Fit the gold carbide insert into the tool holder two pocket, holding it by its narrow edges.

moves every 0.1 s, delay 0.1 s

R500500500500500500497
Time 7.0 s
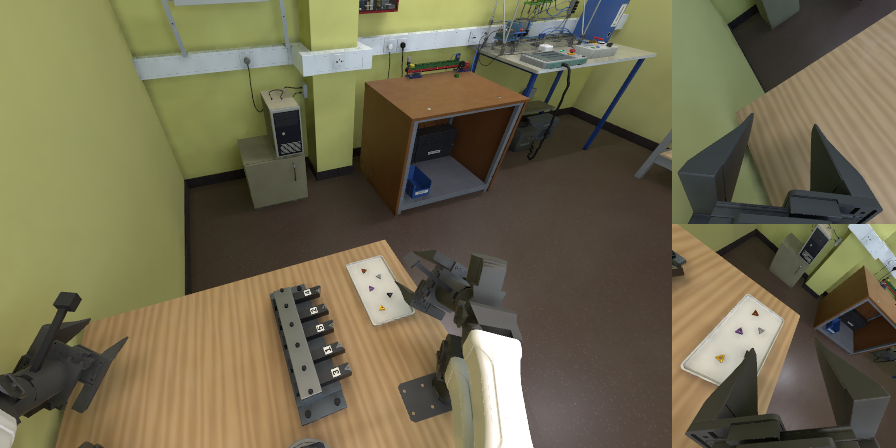C543 R539636358470552580554440560075 L390638319495571570590533472075

R499499499499497498500
R496498497498493495494
R493498495496488493500
R491498494495486490495
R489499493495485489500
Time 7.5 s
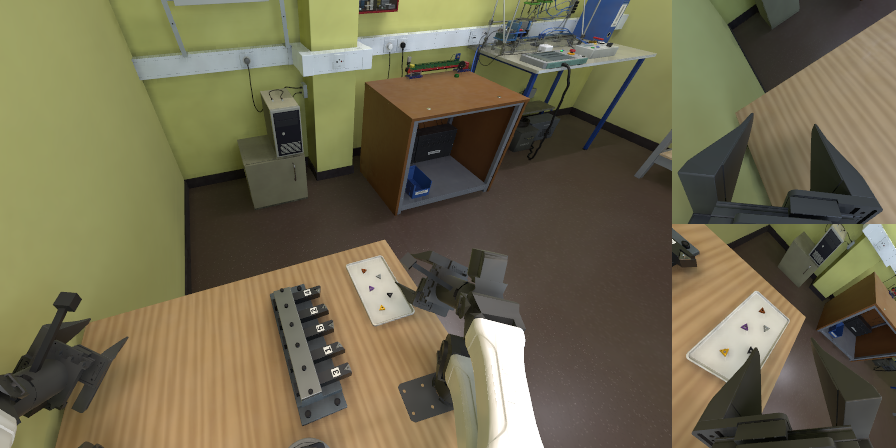C543 R537637357466559573540439569061 L390638319495571570590533472075

R489500493495484489494
R489501492495484489500
R490501492494484488495
R490502492495484488500
R491503492495484488494
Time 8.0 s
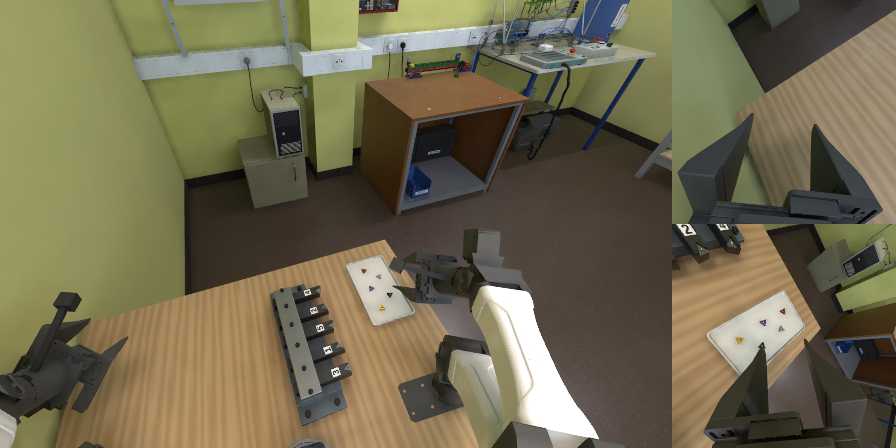C543 R532637353460571558509440580050 L390638319495571570590533472075

R491505492494484488500
R493505493494484488495
R493507493495484488500
R494508493495484488494
R495509494494484488500
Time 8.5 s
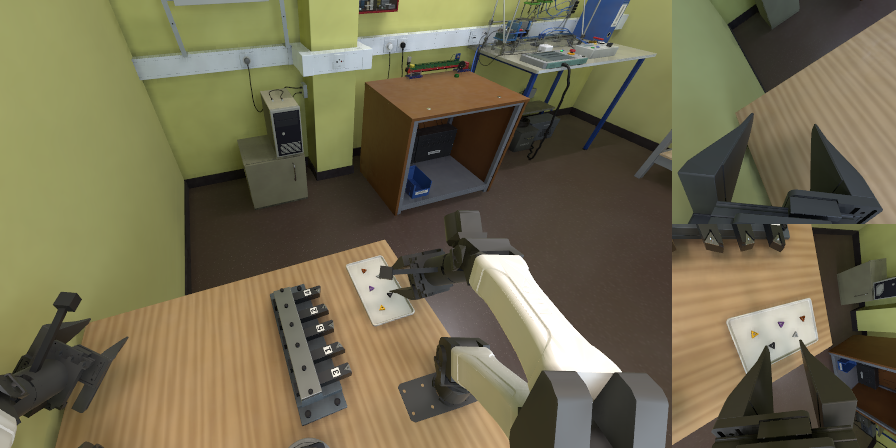C543 R528641350462583541477448583033 L390638319495571570590533472075

R496508496495484488494
R497510496495484488500
R498510495495484488497
R498510495495484488500
R497510496495484488500
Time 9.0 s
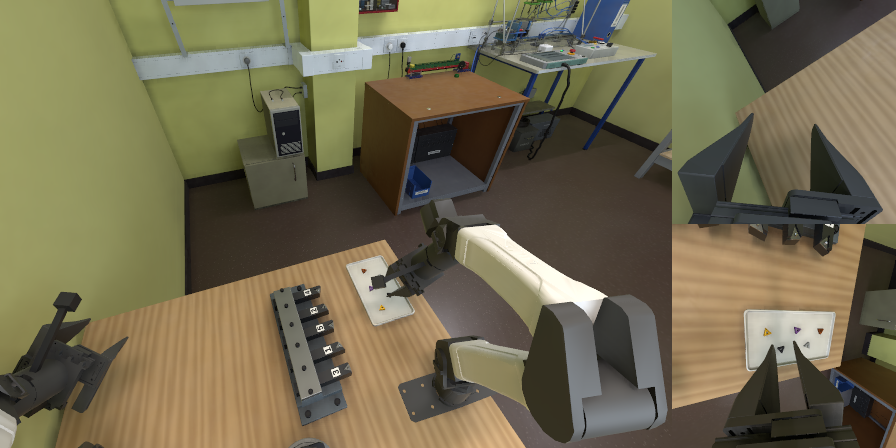C543 R526646348469592525448462576024 L390638319495571570590533472075

R498511497495484488500
R500511498495484488500
R501511498495484488500
R501511497494483488500
R501510498494484488500
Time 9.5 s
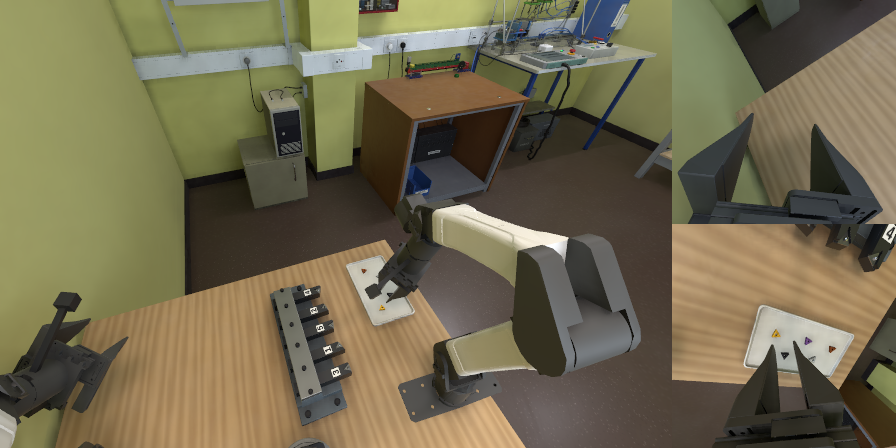C543 R525652347482598511424479562024 L390638319495571570590533472075

R502509499495484488500
R502507499495484488500
R503505500495485489500
R502503500496488491500
R502502499498491494500
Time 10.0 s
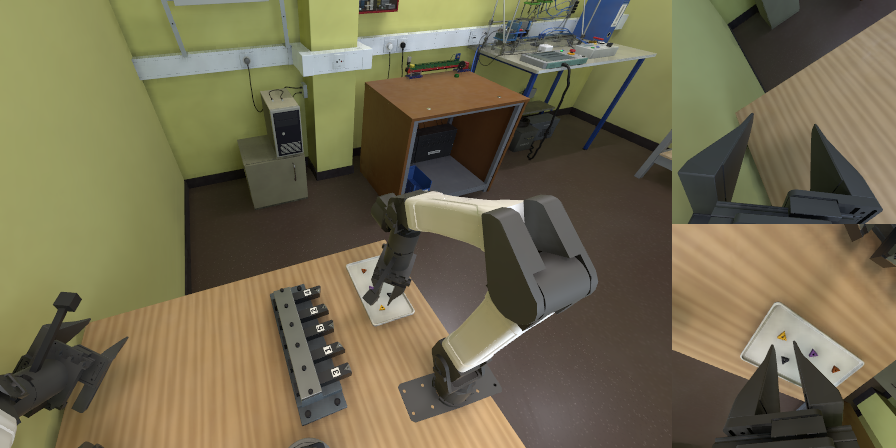C543 R526655346498600501410497543024 L390638319495571570590533472075

R502501499499495496500
R502500500499497497500
hold
hold
R500506500500501498500
